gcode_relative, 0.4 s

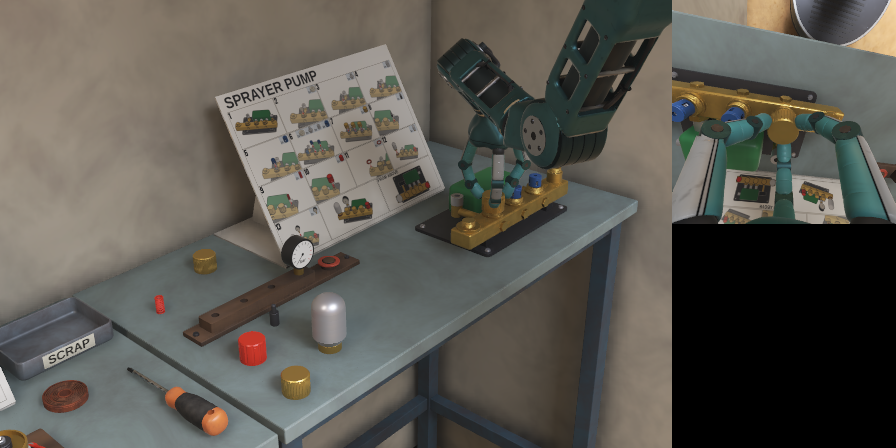R 455 -209 89, 1 0 -100, 29 96 1, 32, tips 0 -26 152, 20 12 152, -21 12 152. Base. Camera -405 896 707, 68 -59 -44, -67 -74 -3

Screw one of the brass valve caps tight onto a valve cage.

G91 G1 X0.6 Y-0.1 Z-0.8 A-0.3 B0.4 C-1.5 S36.3
M100 (thumb) 0.0 -11.8 3.3
M100 (index) 14.1 8.6 5.3
M100 (middle) -14.2 8.7 5.4
